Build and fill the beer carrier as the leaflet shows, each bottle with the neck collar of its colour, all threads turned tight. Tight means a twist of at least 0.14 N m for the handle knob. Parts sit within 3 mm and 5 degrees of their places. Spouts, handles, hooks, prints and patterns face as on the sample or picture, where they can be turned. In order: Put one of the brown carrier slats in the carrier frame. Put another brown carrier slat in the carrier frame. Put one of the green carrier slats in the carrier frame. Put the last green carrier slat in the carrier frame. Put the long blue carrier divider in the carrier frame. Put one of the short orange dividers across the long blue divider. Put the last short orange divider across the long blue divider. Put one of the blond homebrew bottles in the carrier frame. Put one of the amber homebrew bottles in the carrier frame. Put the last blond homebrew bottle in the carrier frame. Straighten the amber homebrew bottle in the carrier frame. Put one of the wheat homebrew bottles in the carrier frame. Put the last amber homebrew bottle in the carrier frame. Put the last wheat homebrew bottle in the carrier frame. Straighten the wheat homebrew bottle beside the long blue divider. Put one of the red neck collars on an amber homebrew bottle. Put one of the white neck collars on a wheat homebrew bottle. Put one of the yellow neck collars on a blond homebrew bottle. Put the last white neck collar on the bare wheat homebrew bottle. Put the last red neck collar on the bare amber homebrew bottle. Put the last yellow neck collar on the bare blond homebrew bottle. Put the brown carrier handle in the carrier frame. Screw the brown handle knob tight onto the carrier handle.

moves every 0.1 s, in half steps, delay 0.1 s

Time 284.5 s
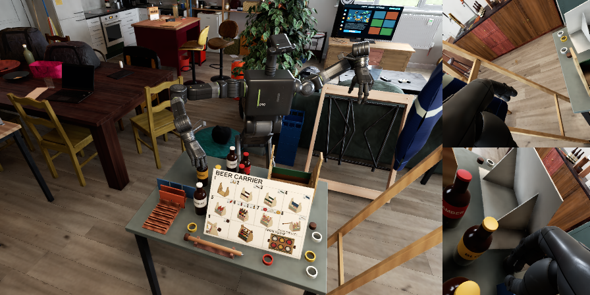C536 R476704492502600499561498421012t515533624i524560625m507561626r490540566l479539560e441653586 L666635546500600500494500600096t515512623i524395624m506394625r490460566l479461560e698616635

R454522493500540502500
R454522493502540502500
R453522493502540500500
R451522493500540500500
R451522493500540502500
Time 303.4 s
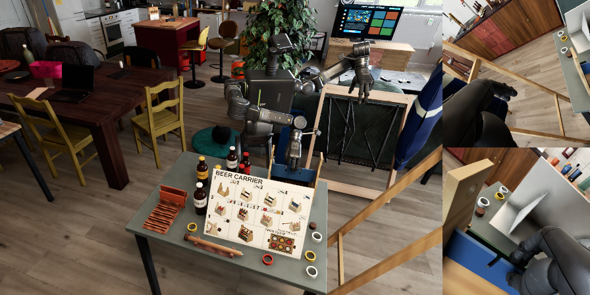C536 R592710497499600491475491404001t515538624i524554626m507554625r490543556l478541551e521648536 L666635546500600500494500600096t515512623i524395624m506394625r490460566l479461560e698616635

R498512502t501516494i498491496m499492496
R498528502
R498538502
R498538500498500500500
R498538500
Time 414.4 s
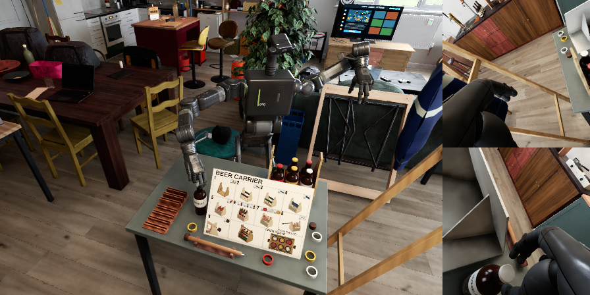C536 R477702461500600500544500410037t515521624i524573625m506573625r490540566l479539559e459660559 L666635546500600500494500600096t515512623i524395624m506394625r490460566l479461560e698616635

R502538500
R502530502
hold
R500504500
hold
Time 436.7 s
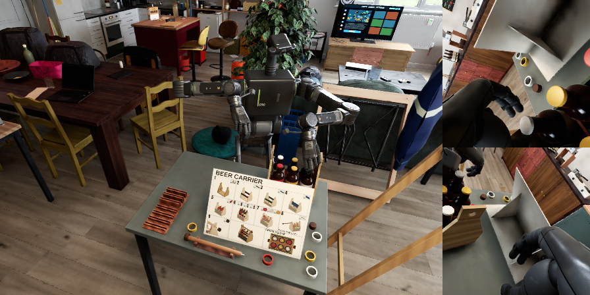C536 R527672517501600500539500408038t515520625i524573626m506573626r490540566l478539560e448640575 L606700484533594491526500597034t515478624i524429625m506428625r490460566l479461559e665662551

L502530502
L502524502
L502514502
hold
hold
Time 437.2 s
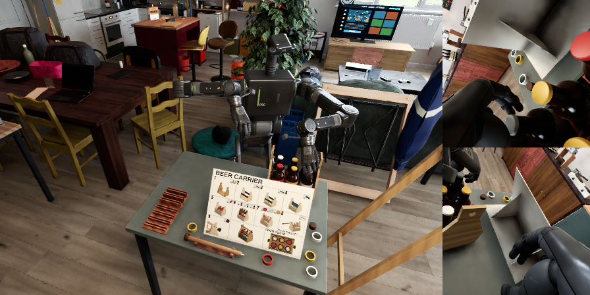C536 R527672517501600500539500408038t515520625i524573626m506573626r490540566l478539560e448640575 L606707485533594491526500597037t515479624i524427625m506427625r490460566l478461560e666666552

L502498502
hold
Lt500496500i500504500m500504500
hold
Lt500496500i500504500m500504500
Lt500497500i500504500m500504500
Lt500497500i500504500m500504500
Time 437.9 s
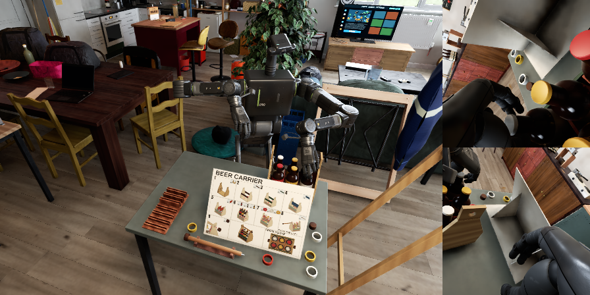C536 R527672517501600500539500408038t515520625i524573626m506573626r490540566l478539560e448640575 L606707484533594491526500597029t515475624i524432625m506431625r490460566l478461560e666666552

Lt500497500i500504500m500504500
Lt500497500i500504500m500504500
Lt500502500i500504500m500504500
Li500505500m500504500
Li500499500m500504500
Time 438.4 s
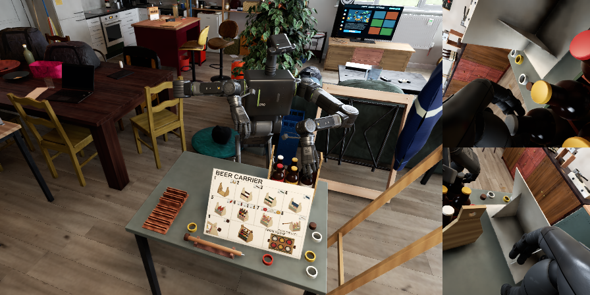C536 R527672517501600500539500408038t515520625i524573626m506573626r490540566l478539560e448640575 L606707485533594491526500597023t515475624i524437625m506437625r490460566l478461560e666666552

Lm500505500
Lt500499500i500501500m501500500
Lt500493499i499506499m500502499r500500499l501500499
Lt500488498i499508499m500504498r500500497l501500497
Lt500490498i499506498m500504498
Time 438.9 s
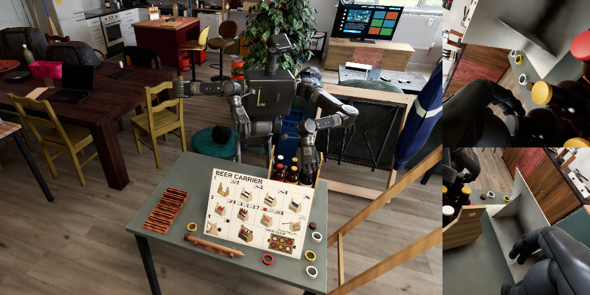C536 R527672517501600500539500408038t515520625i524573626m506573626r490540566l478539560e448640575 L606707484533594491526500597021t515475624i524438626m506440625r490460566l479461560e666666552

Lt501490498i499507498m500504498r500500497
L504496503t501488497i499508497m500505497r500500497l501500497
L504490503
L502486502t501487497r500500497
Lt501486497m499505498r500500497l500500498
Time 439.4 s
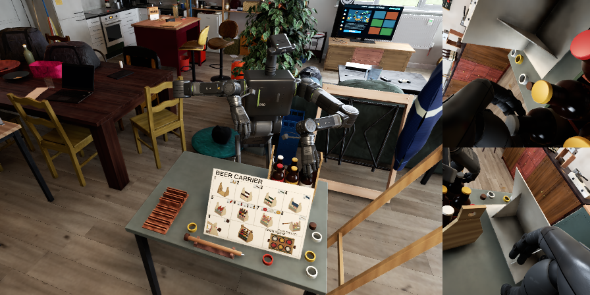C536 R527672516501600500539500408038t515520625i524573626m506573626r490540566l478539560e448640575 L607707485533594491526500597020t515474624i525438625m507440624r491460561l480461555e666666552

L498490502t501484496i498509497m499506498l500500498
Lt501483495i498510497m499507497r499500497l500499498
L497494504r499499498
Lt501481495i497513497m500509497l500499499
Li497513496r500499499l500499499
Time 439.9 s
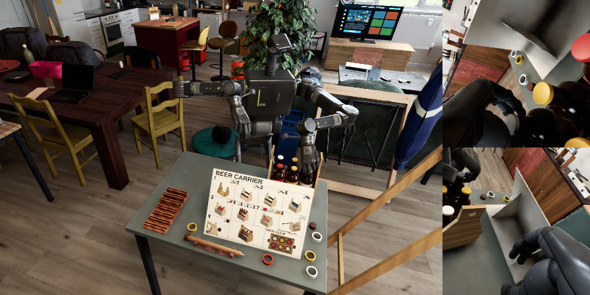C536 R527672517501600500539500408038t515520625i524573626m506573626r490540566l478539560e448640575 L606706485533594491526500597019t516473624i525438626m506441625r490460558l479460552e666665552

hold
hold
R499508504500506500500t500498500i499502500m500502500 L500500502t501485496i498509497m500506497r500499499
R495518503500514500500t500494500i499506500m500506500 L500502502t500495499i500503499m500502499r500499500
R490536503500524502500 L502502502t500501500i500499500m500499500r500500501
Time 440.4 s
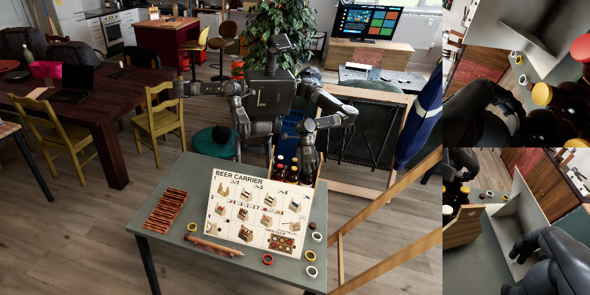C536 R527674517501600500537500407039t515520625i524574626m506574626r490540566l478539560e448641575 L606707485533594491526500597019t515474625i524439626m506441625r490459557l479459552e665665552

R484550502500530502500 Lt500501500i500498500m500499500r500501501
R484556502500534500500 Lt500501500i500498500m500498500r500501500
R482556501500538500500 Lt500502500i500497500m500497500
R482558501500538500500 Lt500505500i500493500m500492500r500500501l500501501
R481562503500538500500 Lt500507499i499490499m500486499r500500504l501502503
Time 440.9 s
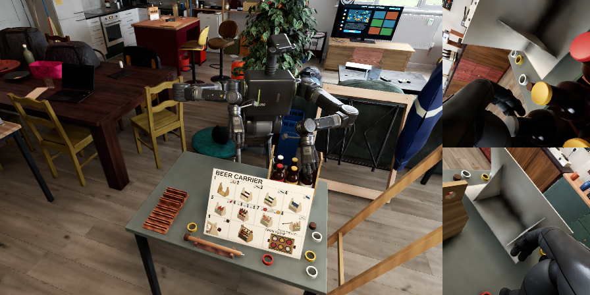C536 R522688517500600500508500400049t515515625i523579626m506579626r490540566l478539560e448644574 L606707485533594491526500597025t515477625i524435626m506438626r490459557l479459552e665666552

R481560503500538500500 Lt500504500m500489500l500501505
R482558501500538502500e511514481 L502494502t500500499i500496500m500495500r499499505
R484558502500536502500e511514479 L502472502t500497500i500499500r500500504l500501503
R484560502500538502500e513516478 L502446502r500500503l500500502
R482560501500538500500e515520478 L504418503r500500502
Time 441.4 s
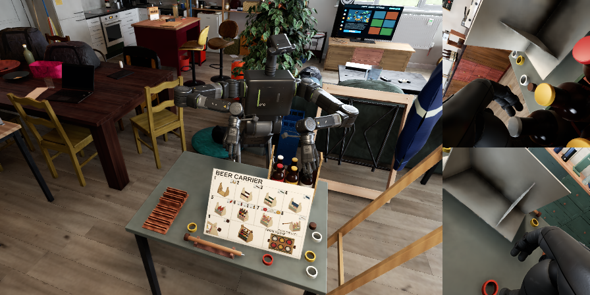C536 R517704517500600500474500404049t515515625i523579626m506579626r490540566l478539560e449649571 L606704484533594491526500597038t515480624i524427626m506427625r490459564l478461557e665665551

R480564501500538500500e515524478 L507404505r500500502l501500502
R475576502500534500500e512534484 L517396509502500502500
R473588502498528502500e510540487 L533396511501500504500
R473590502498518502500e505536495 L557404514501500508500
R477588503500508500500 L578422521503500510500
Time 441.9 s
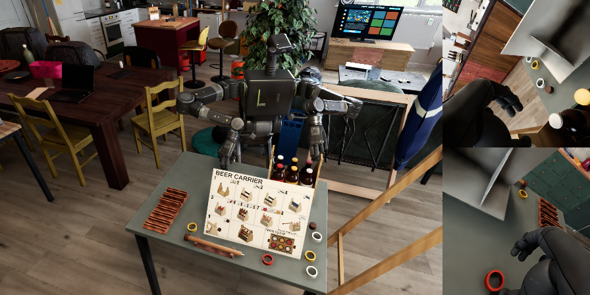C536 R510725516499600500446500416049t515515625i523579626m506579626r490540566l478539560e452656566 L610678486531595491526500597037t515479624i524427625m506427625r490459566l479462559e667653552

R486568502 L595442526504502513500
R493546503 L605462528504502513500e576496560
R498522502 L611484528504502513500
L611498530504502515500
L613506531504500515500
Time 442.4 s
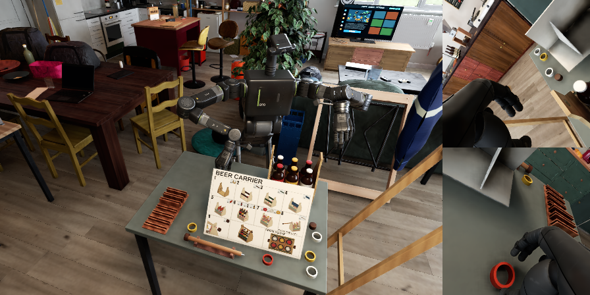C536 R507739517500600500445500417049t515515625i523579626m506579626r490540566l478539560e452663566 L633668492521597494527500596037t515479624i524427625m506427625r490459566l479462559e685650565

L611506528504500515500
L609508528506502515500
R500498502 L611508530504502515500
L607508530504500513500e537508568
L597508526504500511500e528504559
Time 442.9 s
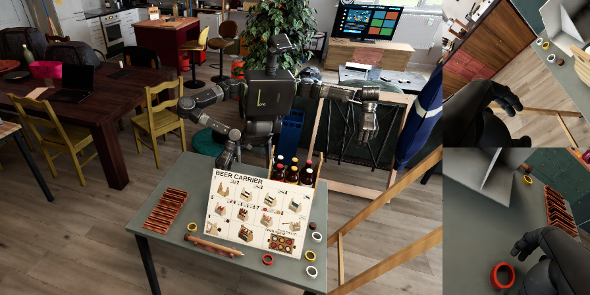C536 R507738516500600500445500417049t515515625i523579626m506579626r490540566l478539560e453663566 L665671500507600498528500596037t515479624i524427625m506427625r490459566l479462559e700656584

L574504519503502508500e518498541
L549502513501500506500e510504526
L523498507e504502511
hold
hold
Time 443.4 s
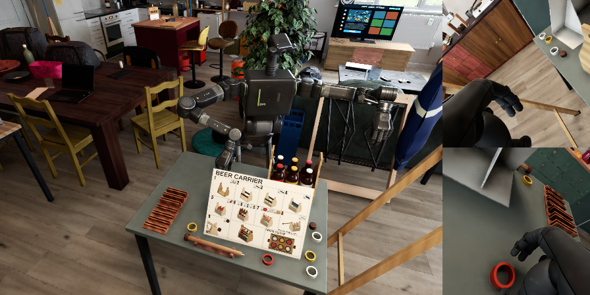C536 R507738517500600500445500417049t515515625i523579626m506579626r490540566l478539560e453663566 L679672503500600499529501596037t515479624i524427625m506427625r490459566l479462559e704656594

L498498502500500500500
L498498502
R500502500
R498516500500502500500
R498532500
R498538500
R498532500
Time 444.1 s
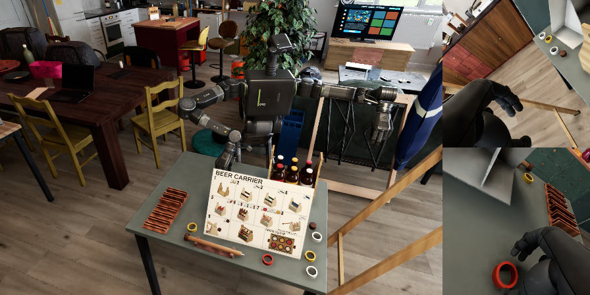C536 R507742516500600500444500417049t515515625i523579626m506579626r490540566l478539560e453665565 L679672503500600499528500596037t515479624i524427625m506427625r490459566l479462559e704656594

R498518502
hold
R500498502498500500500
hold
hold
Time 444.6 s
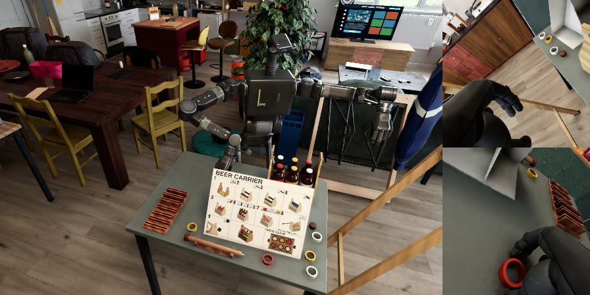C536 R507746516500600500444500417049t515515625i523579626m506579626r490540566l478539560e454667565 L679672503500600499529500596037t515479624i524427625m506427625r490459566l479462559e704656594

Rt500505500i500497500m500497500
Rt500507500i500494500m500495500
Rm500495500
Rt500505500i500494500m500494500
Rt500505500i500494500m500494500
Rt500501500i500499500m500499500
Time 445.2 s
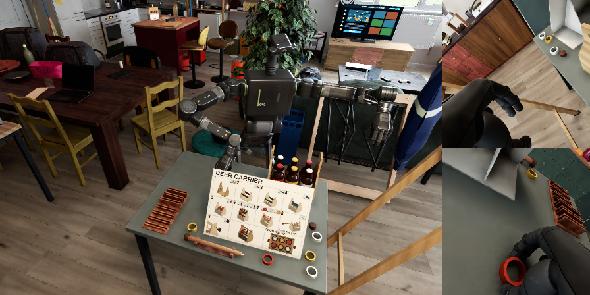C536 R507746516500600500444500417038t515520625i523573626m506574626r490540566l478539560e454667565 L679672503500600499529500596037t515479624i524427625m506427625r490459566l479462559e704656594

Rt500506499i500498499m500498499l501500499
Rt501512497i500496498m500497498r500500498l501500497
Rt501515497i499493499m500494498r500500497
Rt501513497i499493499
Rt501513497i499492499m500492498r500500497l501500497
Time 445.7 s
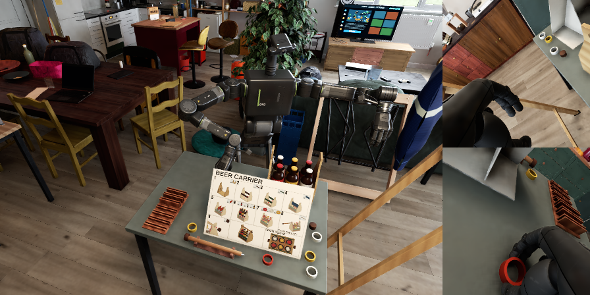C536 R507746516500600500444500417035t515522624i524572625m506573625r490540564l479539558e454667565 L679672503500600499529500596037t515479624i524427625m506427625r490459566l479462559e704656594

R500484502r500500497
R502466500m500493498e496480499
R514444490r500500497l500500498e501472492
R528430478e513468480
R550424461500498500500r500501497l500500498
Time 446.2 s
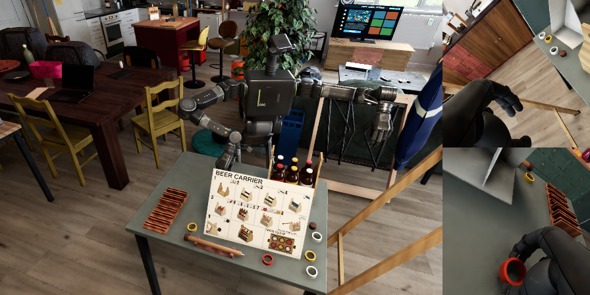C536 R508740515500600500444499417035t515522624i524571626m506572625r490539560l479539554e454664564 L679672503500600500528500596037t515479624i524427625m506427625r490459566l479462559e704657594

R566428447
R573434442
R573438440500498500500r500501499l500501499
R573436440e566470451
R573436444500498500500e571468454
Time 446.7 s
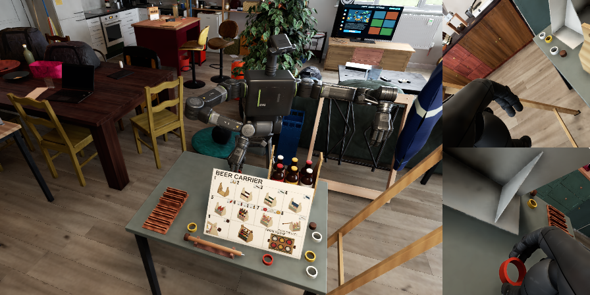C536 R525722502500600500445500416035t515522624i524571626m506572625r490540557l479540552e467657552 L679672503500600499528500596037t515479624i524427625m506427625r490459566l479462559e704657594

R575434446500498500500r499501499l500501499e575466458
R578434449
R581436455498498500500
R586440464r500502499l500501500
R590446477498498500500
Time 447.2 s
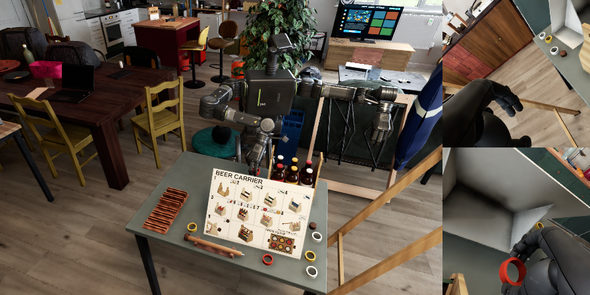C536 R546706487500600500446500416035t515522624i524571626m506572625r490541556l478541551e487649541 L679672503500600499528500596037t515479624i524427625m506427625r490459566l479462559e704656594

R600452490498496500500e596476480
R604466509e595482486
R605478528500498498500e592486491
R604486537500498498500
R603492543
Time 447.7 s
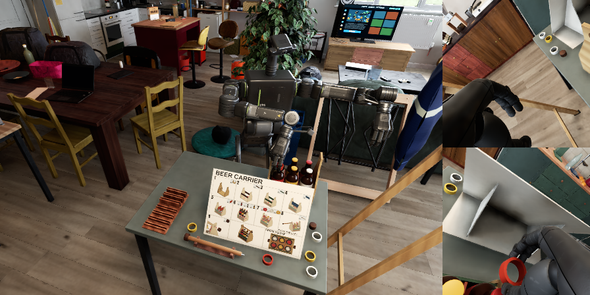C536 R572695486500600500448500414035t515522624i524571626m506572625r490543556l478542551e511644536 L679672503500600500528500596037t515479624i524427625m506427625r490459566l479462559e704657594

R600498547
R600498547500498500500
R599500545e598502518
R591502540498498500500e592500523
R570508532
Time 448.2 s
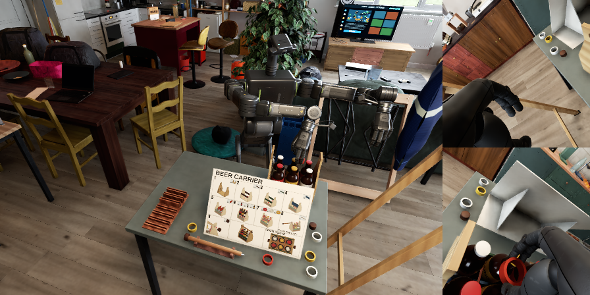C536 R600695497499600500450500414035t515522624i524571626m506572625r490543556l478542551e535645538 L679672503500600499528500596037t515479624i524427625m506427625r490459566l479462559e704657594

R542510520500498498500
R517508509
hold
hold
hold
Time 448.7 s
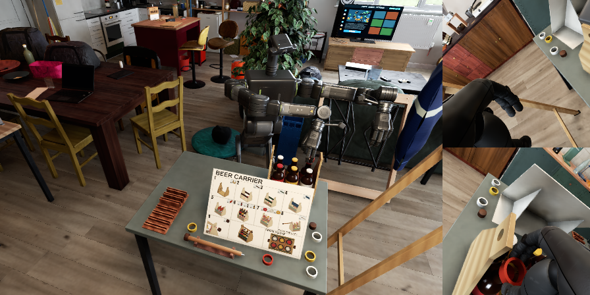C536 R611697502500600500451500413035t515522624i524571626m506572625r490543556l478542551e546646541 L679672503500600499529500596037t515479624i524427625m506427625r490459566l479462559e704657594

hold
hold
R497498504
hold
R495496503
hold
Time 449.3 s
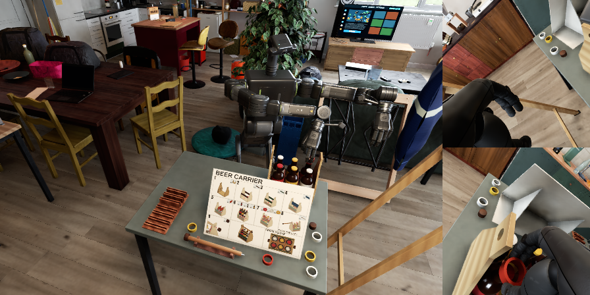C536 R611697502500600500451500413035t515522624i524571626m506572625r490543556l478542551e546646541 L679672503500600499528500596037t515479624i524427625m506427625r490459566l479462559e704657594

hold
hold
R500508502498500500500
R500516502
R500522502498500498500
R498520502
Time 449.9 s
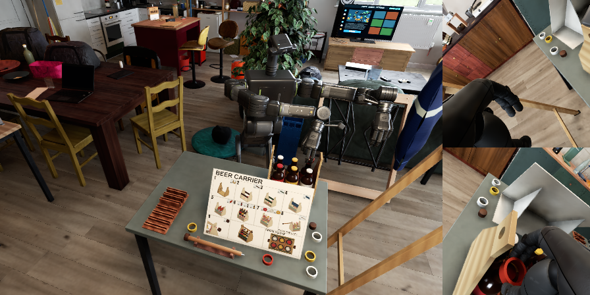C536 R611699502500600500451500413035t515522624i524571626m506572625r490543556l478542551e546647541 L679672503500600499528500596037t515479624i524427625m506427625r490459566l479462559e704657594

R498526502
R498534502
R498540502
R497532504
R497528506e502524500
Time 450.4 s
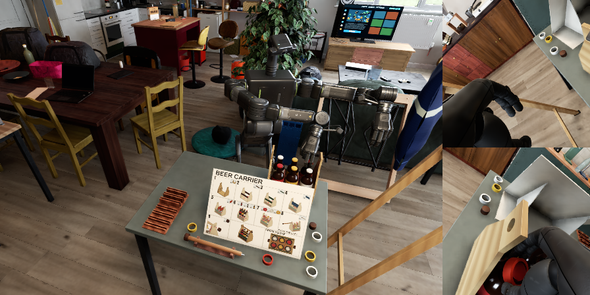C536 R611706502501600499450500413033t515523624i524569625m506573625r490543556l478542551e545651541 L679672503500600499529500596037t515479624i524427625m506427625r490459566l479462559e704657594

R497518504e502526500
R498506502
hold
hold
hold
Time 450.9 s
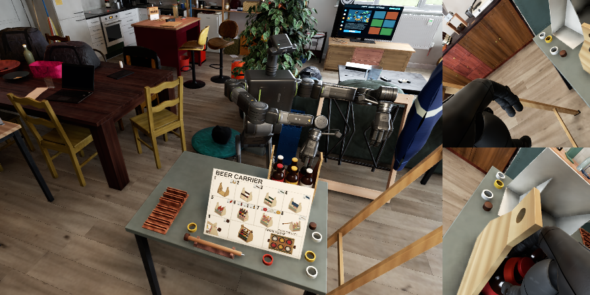C536 R611710502501600499450500413033t516523624i524569625m506573625r490543556l478542551e545656540 L679672503500600499528500596037t515479624i524427625m506427625r490459566l479462559e704657594

R495498505
hold
hold
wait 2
R496502501
R496506501
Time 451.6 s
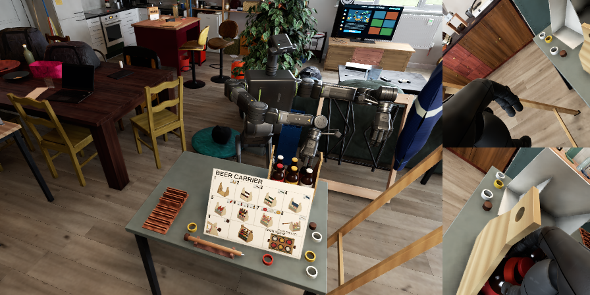C536 R611710502501600499451500413033t516523624i524569625m506573625r490543556l478542551e545656540 L679672503500600499528500596037t515479624i524427625m506427625r490459566l479462559e704657594

R496508501
R498506502
R498504502
Ri499495499m500494499
hold
hold
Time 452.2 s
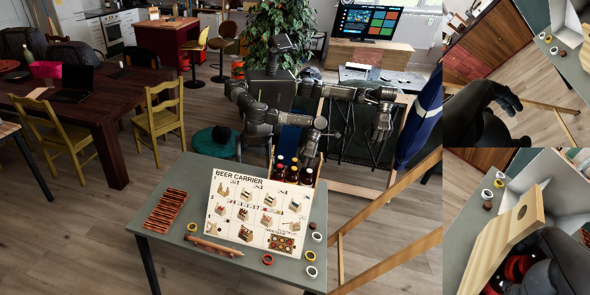C536 R611712502501600499450499413029t516526624i523568625m506571624r490543556l478542551e545657540 L679672503500600499528500596037t515479624i524427625m506427625r490459566l479462559e704657594

R498498502500500500500
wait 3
R498498502
hold
Rt499510498
hold
Rt499507499i500497499m500496499
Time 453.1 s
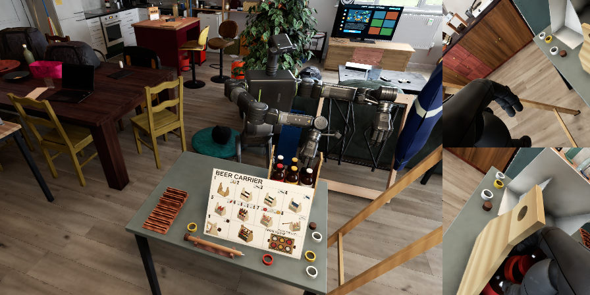C536 R611711502500600499450499413028t516526624i523567625m506570625r490543556l478542551e545656540 L679672503500600499529500596037t515479624i524427625m506427625r490459566l479462559e704657594

Rt500502500i500499500m500499500
Rt501500500i500501500m500501500
Rt501499500i500502500m500502500
Rt500498500i500503500m500503500
Rt500497500i500503500m500503500
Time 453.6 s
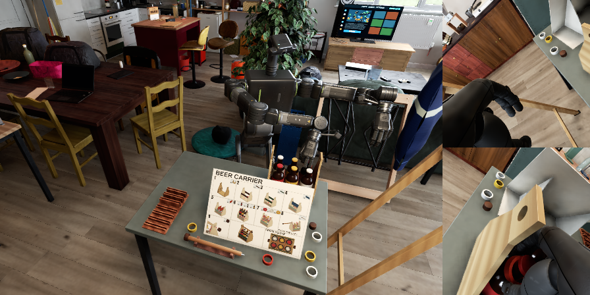C536 R611711502501600499450499413031t516524624i523568625m506571625r490543556l478542551e545657540 L679672503500600499528500596037t515479624i524427625m506427625r490459566l479462559e704657594

Rt500493500i500508500m500506500r500499502l500499501
Rt500492500i500509500m500507500r500498504l501498503
Rt499493500r500497505l501498506
Ri500504500r500499506l500499504
Rl500500502
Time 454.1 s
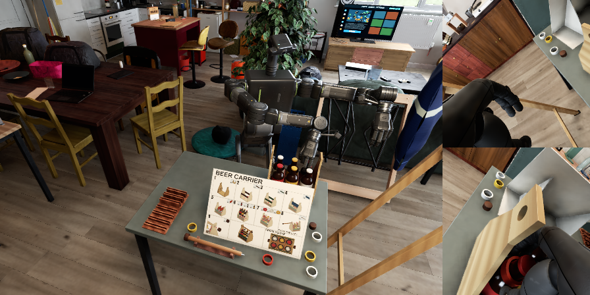C536 R611711502501600499450499413048t516516624i523578625m506579625r490541559l478540554e545657540 L679672503500600499529500596037t515479624i524427625m506427625r490459566l479462559e704657594

Rr500500504l500500502
R497492504r500500502
R497478504r500500502
R495458503r500500502l501500501
R493430503l501500501
